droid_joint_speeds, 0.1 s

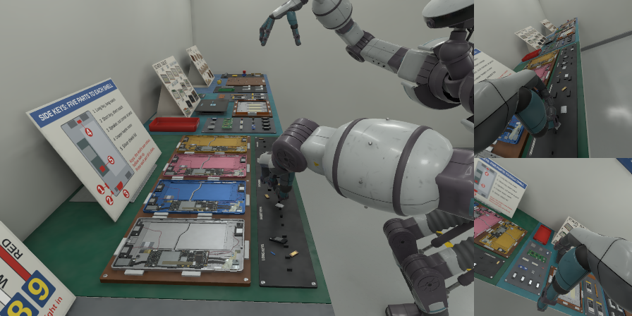R joints 141 74 -64 111 86 -95 35, 648 -418 360, 0 0 -100, 100 0 0, 119, tips 21 -14 152, 30 130 154, 6 130 155. L joints 123 73 -93 114 112 -45 -28, 663 242 18, -2 -18 -98, -49 86 -14, 0, tips 24 -48 133, 28 -66 136, 8 -56 80. Torso joints 273. Base. Camera 693 970 444, 9 -91 -41, -100 -10 -1

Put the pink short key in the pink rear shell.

[-0.02, 0.01, -0.01, 0.02, -0.01, 0.02, 0.01, 0.00, 0.000, 0.000, 0.000, 0.000, 0.000, 0.000, 0.000, 0.000, 0.000, -0.13, -0.59, 0.15, -0.43, 0.27, -0.24, -0.31, 1.00, 0.000, 0.000, 0.000, 0.000, 0.000, 0.000, 0.000, 0.000, 0.000, 0.013, 0.000, 0.000, 0.00]
